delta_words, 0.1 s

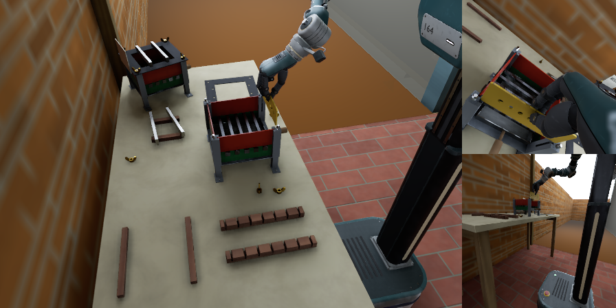R 94 568 873, -13 99 -3, -97 -14 -18, 0, tips 16 40 123, 24 52 125, 7 52 125, -10 42 56, -22 42 51. Base. Camera 1594, -3 68 73, 100 4 0

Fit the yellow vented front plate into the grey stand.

R down 11 tipaway 0t506539476i494478489m497481488r500500500l501499501 B500500500
